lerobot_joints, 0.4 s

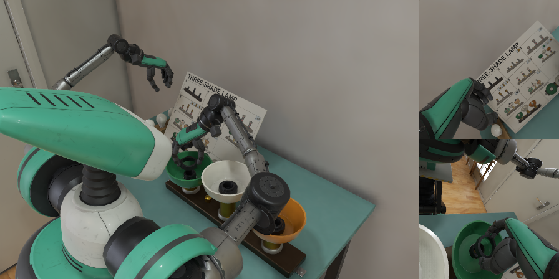R joints 94 -1 -73 67 113 -89 -65, 415 159 144, -1 0 -100, -70 71 0, 48, tips 15 15 124, 24 78 126, 7 78 126, -10 42 56, -22 42 51. L joints 115 82 -80 92 96 -70 -3, 539 430 272, 14 -3 -99, -96 25 -15, 27, tips 15 -25 125, 21 -68 125, 4 -67 125, -13 -68 122, -27 -71 109. Torso joints 224. Base. Camera -137 -504 823, 57 59 -57, 71 -70 -1
{"right_j1.pos": 93.8, "right_j2.pos": -1.4, "right_j3.pos": -72.8, "right_j4.pos": 66.8, "right_j5.pos": 113.0, "right_j6.pos": -88.8, "right_j7.pos": -64.6, "right_grip.pos": 50, "right_thumb_x.pos": 14.7, "right_thumb_y.pos": 14.6, "right_thumb_z.pos": 124.3, "right_index_x.pos": 23.7, "right_index_y.pos": 77.7, "right_index_z.pos": 125.6, "right_middle_x.pos": 6.6, "right_middle_y.pos": 78.3, "right_middle_z.pos": 125.6, "right_ring_x.pos": -10.0, "right_ring_y.pos": 42.5, "right_ring_z.pos": 55.8, "right_little_x.pos": -21.9, "right_little_y.pos": 41.9, "right_little_z.pos": 50.5, "left_j1.pos": 114.8, "left_j2.pos": 81.6, "left_j3.pos": -80.1, "left_j4.pos": 92.0, "left_j5.pos": 95.8, "left_j6.pos": -70.4, "left_j7.pos": -3.5, "left_grip.pos": 28, "left_thumb_x.pos": 15.2, "left_thumb_y.pos": -25.4, "left_thumb_z.pos": 124.5, "left_index_x.pos": 20.8, "left_index_y.pos": -67.9, "left_index_z.pos": 125.4, "left_middle_x.pos": 4.0, "left_middle_y.pos": -67.4, "left_middle_z.pos": 125.2, "left_ring_x.pos": -12.6, "left_ring_y.pos": -68.3, "left_ring_z.pos": 121.8, "left_little_x.pos": -27.3, "left_little_y.pos": -70.7, "left_little_z.pos": 109.1, "t1.pos": 224.0, "forward.pos": 0.0, "left.pos": 0.0, "turn_left.pos": 0.0}

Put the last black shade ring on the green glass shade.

{"right_j1.pos": 94.2, "right_j2.pos": -0.9, "right_j3.pos": -75.6, "right_j4.pos": 67.0, "right_j5.pos": 114.4, "right_j6.pos": -87.1, "right_j7.pos": -66.1, "right_grip.pos": 35, "right_thumb_x.pos": 15.2, "right_thumb_y.pos": 26.8, "right_thumb_z.pos": 123.3, "right_index_x.pos": 23.3, "right_index_y.pos": 71.7, "right_index_z.pos": 125.0, "right_middle_x.pos": 6.5, "right_middle_y.pos": 72.1, "right_middle_z.pos": 124.4, "right_ring_x.pos": -10.2, "right_ring_y.pos": 42.7, "right_ring_z.pos": 55.7, "right_little_x.pos": -21.3, "right_little_y.pos": 41.5, "right_little_z.pos": 50.8, "left_j1.pos": 114.8, "left_j2.pos": 81.6, "left_j3.pos": -80.1, "left_j4.pos": 92.0, "left_j5.pos": 95.8, "left_j6.pos": -70.4, "left_j7.pos": -3.5, "left_grip.pos": 28, "left_thumb_x.pos": 15.3, "left_thumb_y.pos": -25.3, "left_thumb_z.pos": 124.4, "left_index_x.pos": 20.8, "left_index_y.pos": -68.6, "left_index_z.pos": 125.4, "left_middle_x.pos": 3.5, "left_middle_y.pos": -67.5, "left_middle_z.pos": 125.4, "left_ring_x.pos": -12.6, "left_ring_y.pos": -68.9, "left_ring_z.pos": 121.6, "left_little_x.pos": -27.3, "left_little_y.pos": -70.5, "left_little_z.pos": 109.1, "t1.pos": 223.9, "forward.pos": 0.0, "left.pos": 0.0, "turn_left.pos": 0.0}
